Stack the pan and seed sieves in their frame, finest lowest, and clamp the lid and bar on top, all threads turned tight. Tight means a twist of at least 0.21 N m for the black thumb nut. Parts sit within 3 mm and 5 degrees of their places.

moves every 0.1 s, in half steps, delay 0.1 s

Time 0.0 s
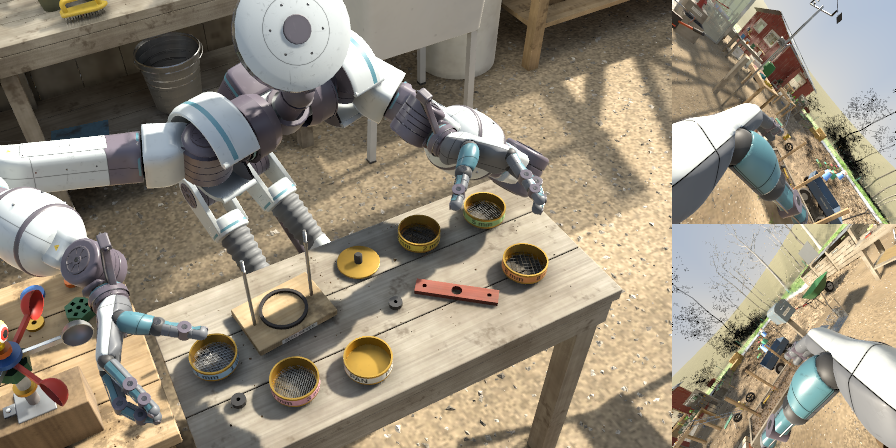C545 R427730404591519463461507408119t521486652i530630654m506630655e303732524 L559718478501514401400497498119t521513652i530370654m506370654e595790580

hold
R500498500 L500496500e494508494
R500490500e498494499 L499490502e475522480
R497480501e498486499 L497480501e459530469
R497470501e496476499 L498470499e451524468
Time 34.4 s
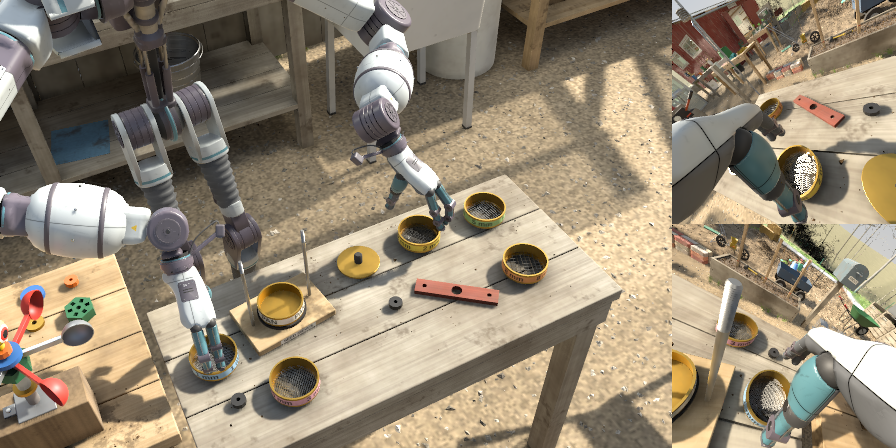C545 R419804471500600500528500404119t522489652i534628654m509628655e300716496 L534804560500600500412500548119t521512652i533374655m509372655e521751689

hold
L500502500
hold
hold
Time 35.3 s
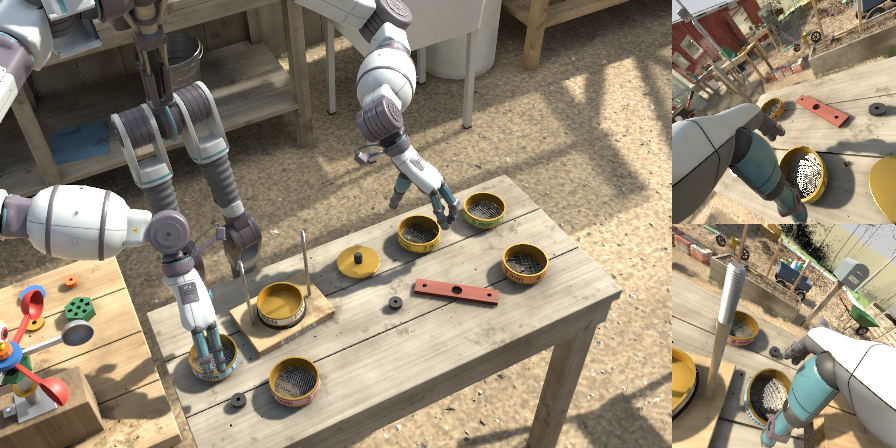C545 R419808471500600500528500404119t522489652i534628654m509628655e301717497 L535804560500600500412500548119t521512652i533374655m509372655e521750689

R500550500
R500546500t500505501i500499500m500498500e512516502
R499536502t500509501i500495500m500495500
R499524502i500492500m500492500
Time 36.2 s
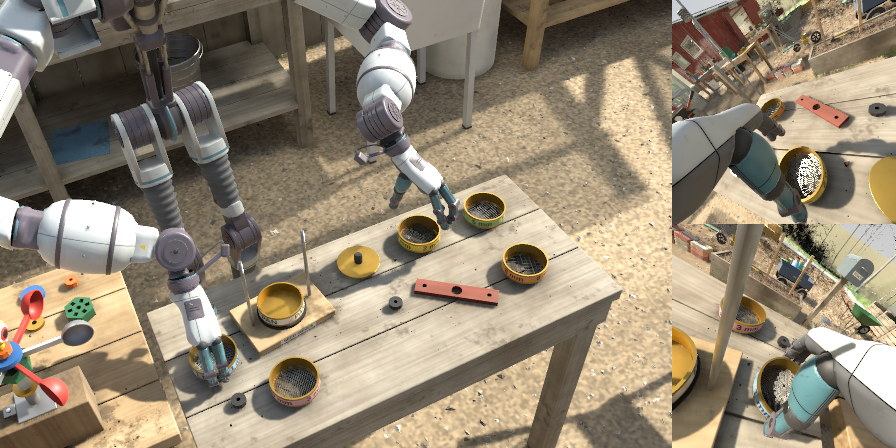C545 R419819471500600500528500404098t522499653i534617655m509617654e303722497 L535804560500600500412500548119t521512652i533374655m509372655e521750689

Rt501537500i499482502m500482499
Rt502541498i499480501m500480498
R500490500t502541497i499479500m500479498
R500476500
R504452499
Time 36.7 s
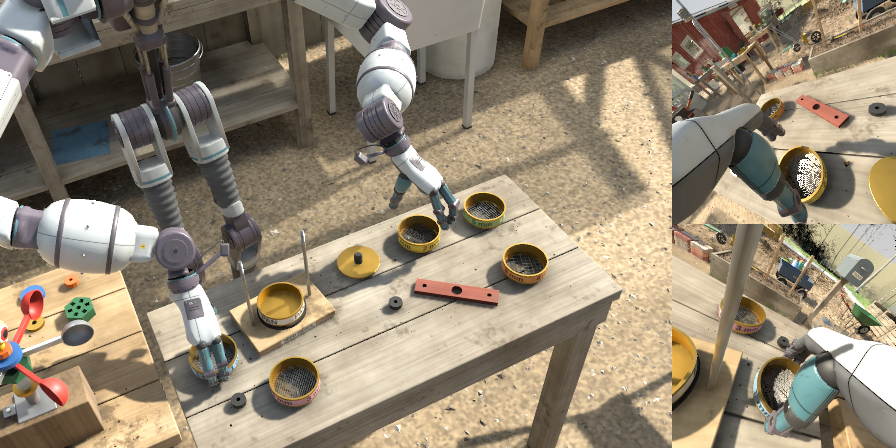C545 R419817471500600500528500404094t522501654i534616655m509616654e303721497 L535804560500600500412500548119t521512652i533374655m509372655e521750689

R513432498500498500500t502539498m500480498
R531418495500496500500t502536498i498481501m500481498e513464485
R547414491501492503500t501533499i498482501m500483499e527462479
R559412491501492503500t501532499i498483501m500484499e536464478
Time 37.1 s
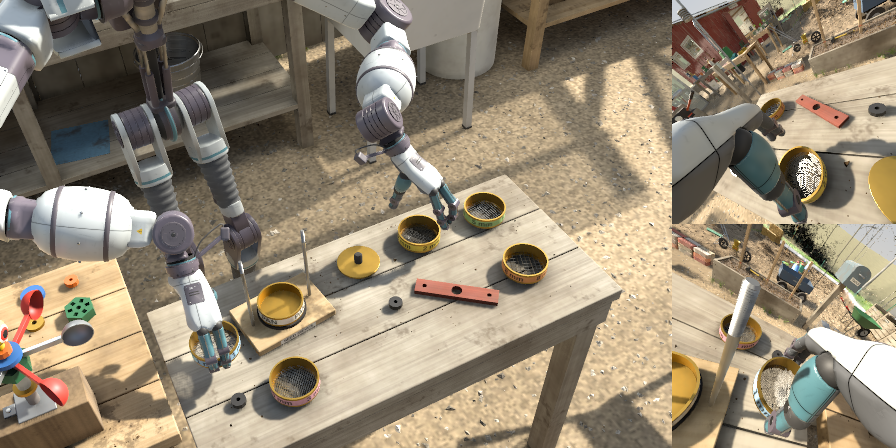C545 R425801470500600500531500405095t522501654i534616655m509616654e305715495 L535803560500600500412500548119t521512652i533374655m509372655e521750689

R561414492500492500500t501531499i499484501e539468481
R560410487500492500500t501530499e539466483
R560410489500490500500m500485499e541466483
R559412493500490500500t501529500i498485501e543466484
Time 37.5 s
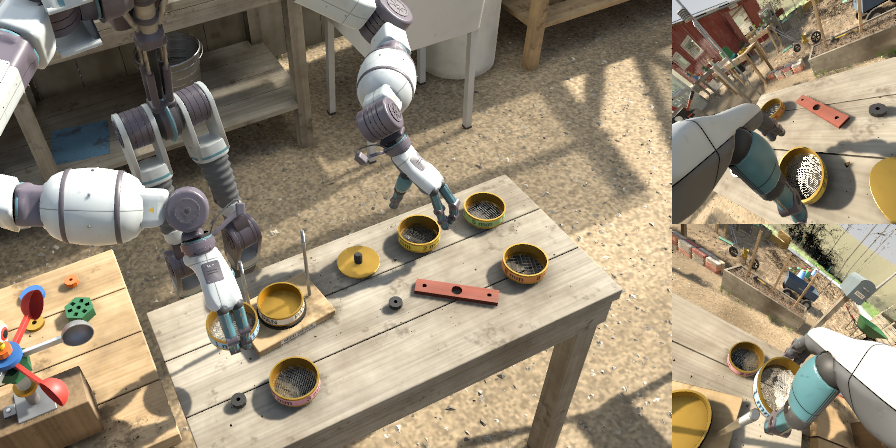C545 R437783468500600500537500407095t522501653i534616655m509616654e313708491 L535803560500600500412500548119t521512652i533374655m509372655e521750689

R559412499500490500500t501528500m500486499e543466484
R559412512500490500500t501527500i499486501e544466486 L498506499
R555420532500490500500i499486501e543468488 L496520499
R549426553498488499500e538472491 L494536498
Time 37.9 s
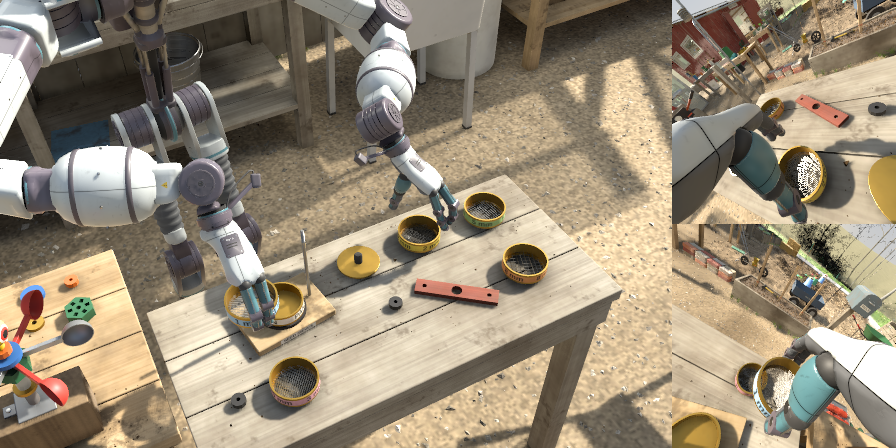C545 R449765471500600500543500410095t522501653i534616655m509616654e322701488 L534805560500600500412500548119t521512652i533374655m509372655e521751689

R538440573500488500500e534478492 L496546499
R524460591500488500500e529488494 L496550499
R516472597500488500500t501526500m500487499e524494497 L498544499t500496501i501500500m500502500
R507484592500490500500e519500500 L500536500t500493501i500503500m500505500
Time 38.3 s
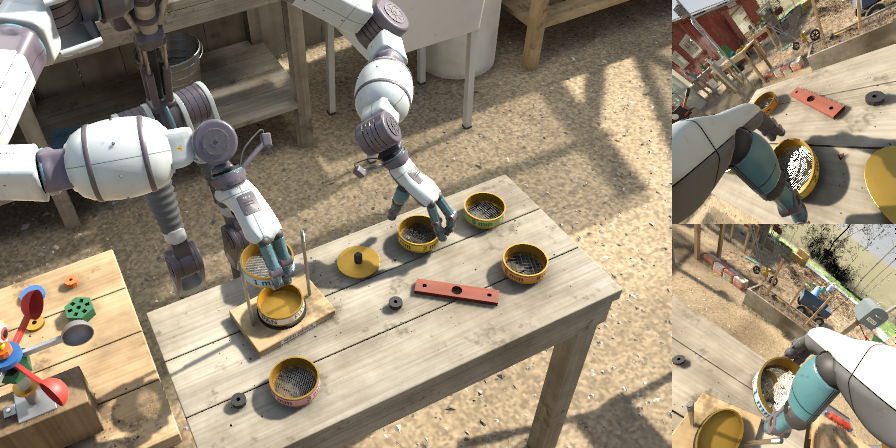C545 R456756488500600499551499414095t522501653i534616655m509616654e328698487 L534815559500600500412500548117t522511653i533374655m509372654e518755689

R502494580502492501500e517502499 L500526500t500490501i500507500m500508500
R499502558e513504500 Lt500490500i500508499m500510500
R500502535e509502499 Lt500497499i500494498m500505500
R500498515 Lt500502500m500505500
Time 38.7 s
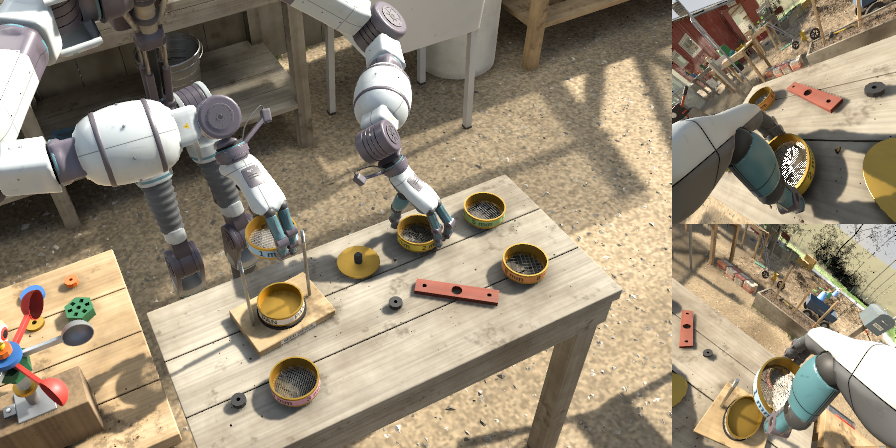C545 R456755501500600500554500416095t522501653i534616654m509616654e331699487 L534818559500600500412500548100t522501653i533380655m509381654e517756689

Rt501525500i499487501 L500500500t500494501i500503500
Lt500477502i500517502m500511500
Lt501461499i499523502m500517499
R498502499500498500500 Lt501460498i499518501m500521498
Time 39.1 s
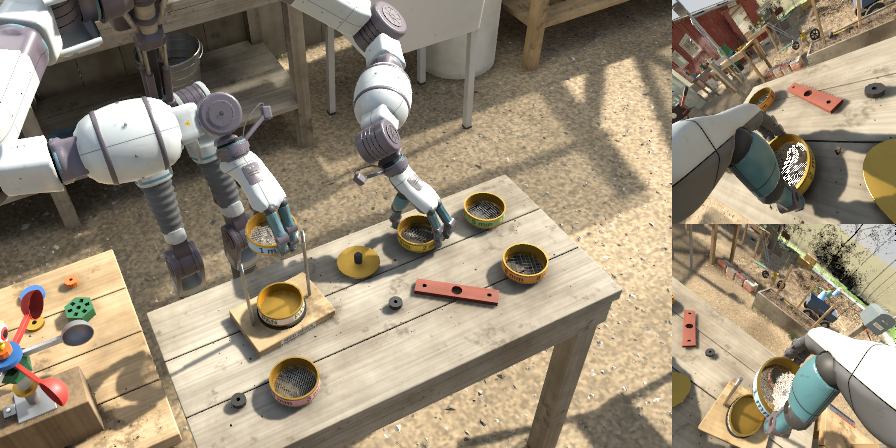C545 R456755501500600500554500416095t522501653i534616654m509616654e331699486 L534818559500600500412500548095t522498654i534383655m509383654e517756689

R496510501t501524500m500488499 Li499518501
R493522502 Lm500522498
R491542501
R491562501t501523501i499488501m500489500
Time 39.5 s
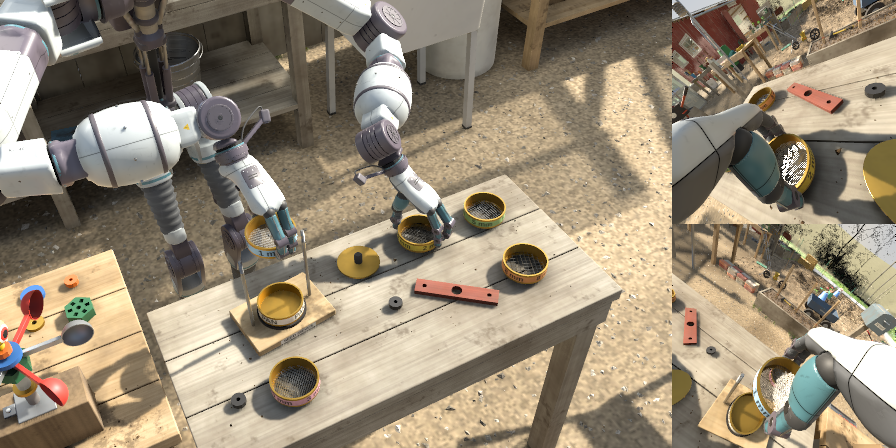C545 R455760502500600500555500416095t522500653i534616655m509616654e330701487 L534818559500600500412500548094t522498654i534384655m509383654e517756689

R495584503e496540507
R499598502t501522501e500544508
R499604502t501524500e501548511 L500500500
R500602500t501527500i499486501m500487499e500550513
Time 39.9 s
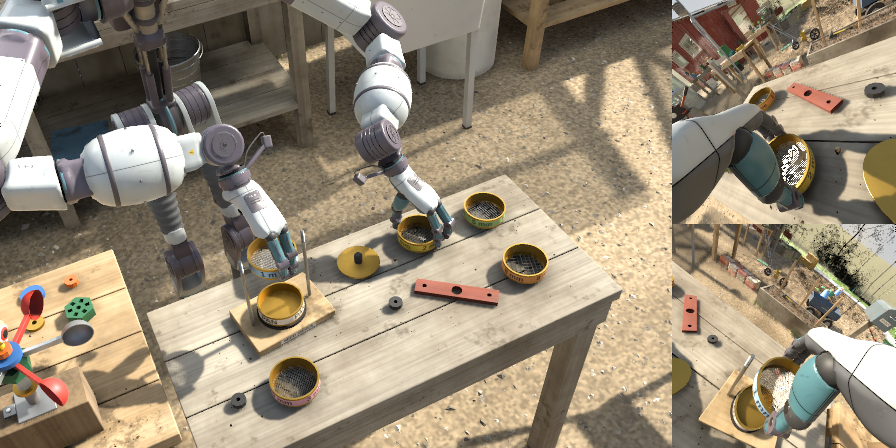C545 R454779502499600500555500416095t522500653i534616655m509616654e330710489 L534818559500600500412500548094t522498654i534384655m509383654e517756689

R500590500e500544513
R498576499e501538511
R499554502e501526509
R499534502e501518504
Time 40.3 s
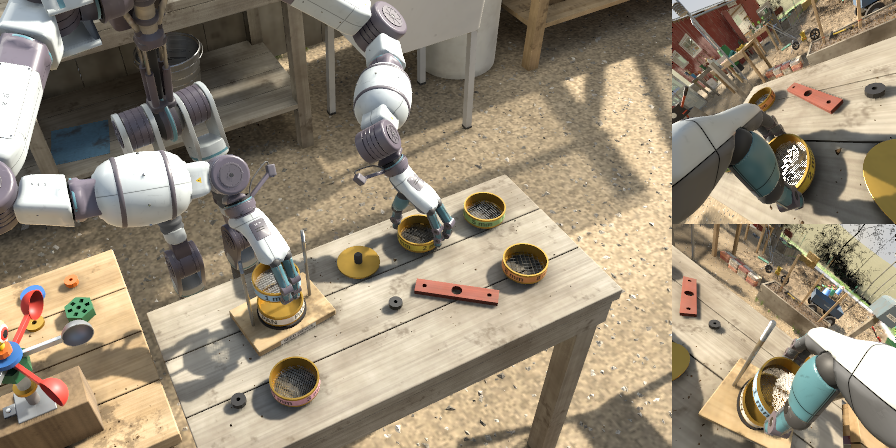C545 R454795502499600500555500416095t522500653i534616655m509616654e330718491 L534818559500600500412500548094t522498654i534384655m509383654e517756689

R500514500e499506502
hold
R500498500t501526500
hold
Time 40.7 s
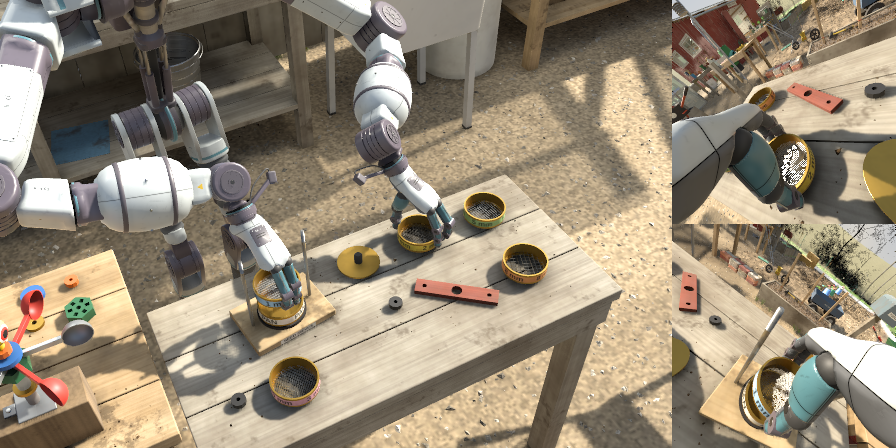C545 R454797502500600500555500416095t522500653i534616655m509616654e330719491 L534818559500600500412500548094t522498654i534384655m509383654e517756689

hold
hold
R503508499
R503518499
R503530499
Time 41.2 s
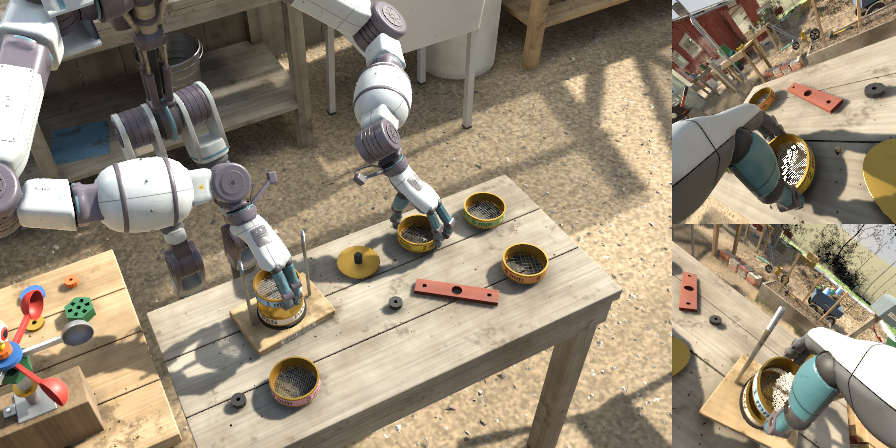C545 R454799502500600500555500416095t522500653i534616655m509616654e331720492 L534818559500600500412500548094t522498654i534384655m509383654e517756689

R500532500
R500530500
R500522500
R500516500
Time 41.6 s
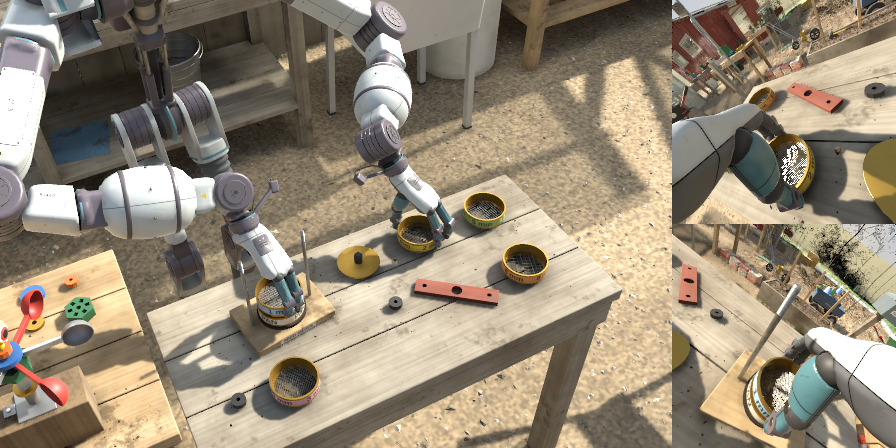C545 R454805502500600500555500416095t522500653i534616655m509616654e331724493 L534818559500600500412500548094t522498654i534384655m509383654e517756689

R500512500t502525500i498487501
Re503498499
Lt502462497i498518501
Rm500489500
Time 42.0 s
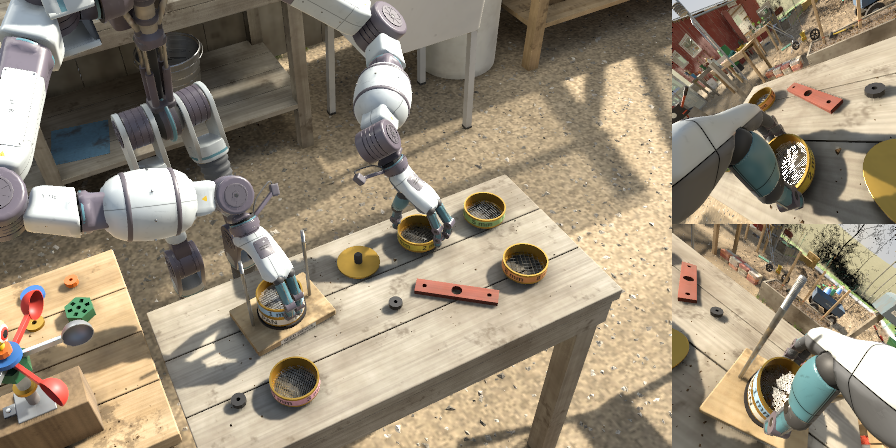C545 R454806502500600500555500416095t522500653i533616655m508616654e331724493 L534818560500600500412500548094t522498654i534384655m509383654e517756689

Rt501524501
Rt500518501i499491501m501492500 L500498500
Rt500506501i500497501m500497500 L500488500
R499502502t500499500i500501500m500501500 L501474498
R499500502 L494448492
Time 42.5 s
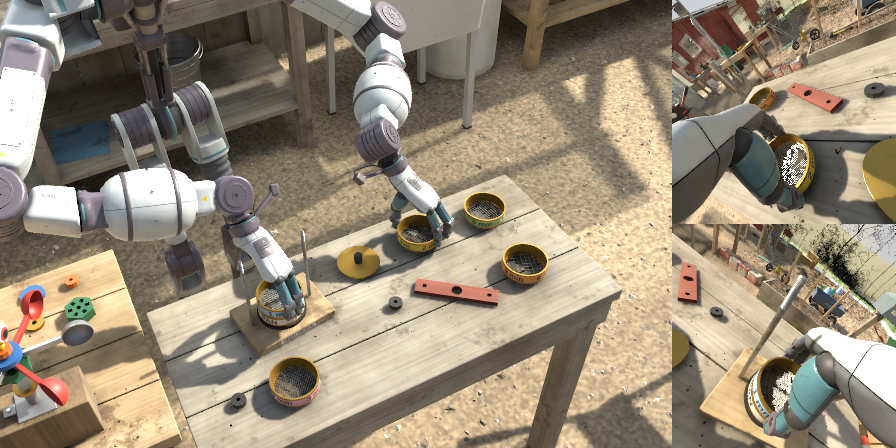C545 R454806502500600500555500416097t522499653i533617655m508616654e331724493 L534817560500600500412500548094t522498654i534384655m509383654e518755689

Ri500501500m500501500 L483428486500502500500
R500498500t500499500 L463418472500508500500
R500496500t500497500i500503500m500503500 L446418458500512500500e513496458
R500486500t500493500i500506500m500507500 L438418451502512501500e511500445
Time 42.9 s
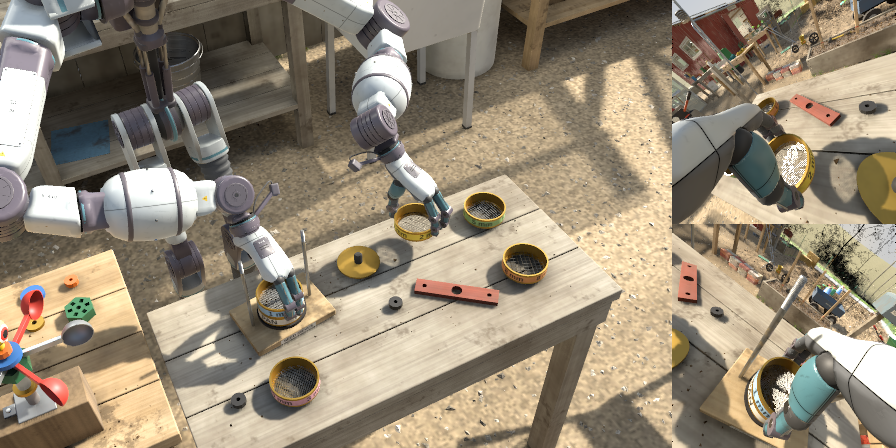C545 R454806502500600500555500416100t522497653i533619655m508618654e331724493 L528803556500600500414500551094t522498654i533384655m509383654e520754684

R500472500t500492500i500505501m501510500 L438418450502512501500e509502438
R498448499t500491499i500508499m501510500 L436420451499512502500e505506435
R493434508498502499500t500495499 L436420451499512502500e505506430
R476438539491504495500 L436420451500514500500e503504423
